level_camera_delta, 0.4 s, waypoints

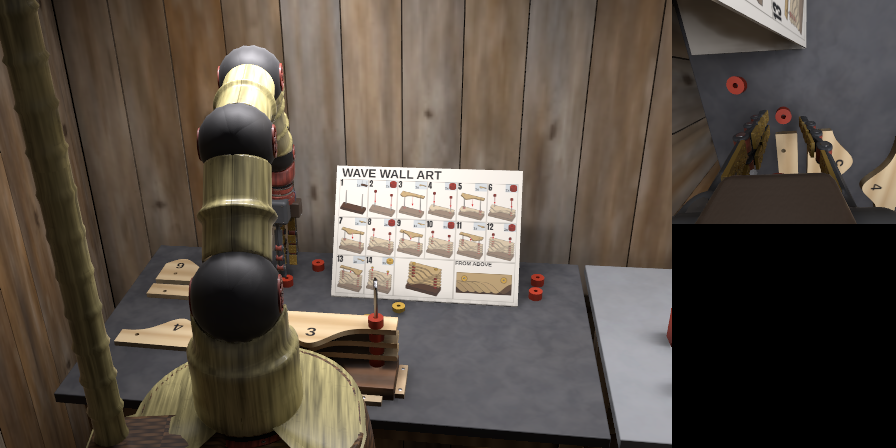R -160 954 1619, 0 100 -1, -18 -1 -98, 49. Camera 1015, -2 47 88, 100 4 0

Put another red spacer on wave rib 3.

R502530501501500499500
